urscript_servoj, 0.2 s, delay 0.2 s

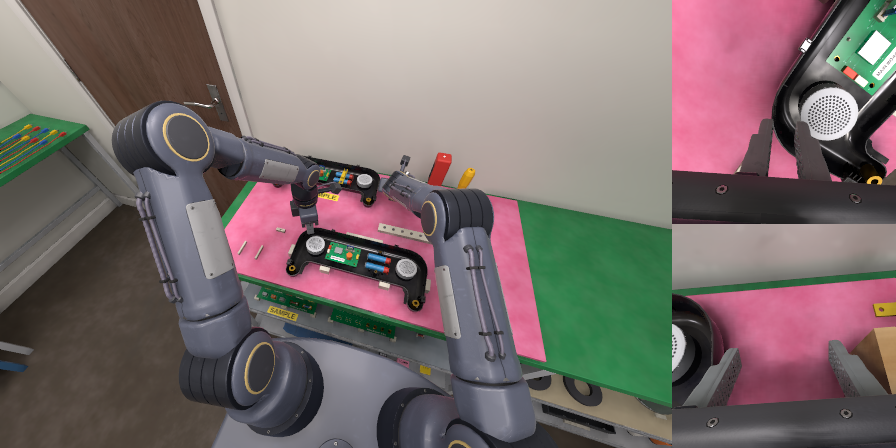R joints -26 77 -17 56 -53 20 65, 753 5 47, 70 0 -71, 1 -100 0, 80. L joints 8 36 7 100 -34 48 -40, 477 237 78, 0 0 -100, -88 -48 0, 20. Torso joints 530. Base. Camera 45 23 716, 58 17 -80, 29 -96 0
servoj([-0.4541, 1.3376, -0.3049, 0.9751, -0.9264, 0.3431, 1.1350]) # right
rq_move(71) # right
servoj([0.1395, 0.6227, 0.1295, 1.7510, -0.5853, 0.8449, -0.6966]) # left
rq_move(209) # left
set_torso([0.530])
set_base([0.000, 0.000, 0.0000])

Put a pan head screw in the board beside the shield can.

servoj([-0.4518, 1.3307, -0.3088, 0.9858, -0.9280, 0.3356, 1.1357]) # right
servoj([0.1364, 0.6245, 0.1297, 1.7495, -0.5853, 0.8459, -0.6937]) # left
set_base([0.000, 0.000, -0.0001])
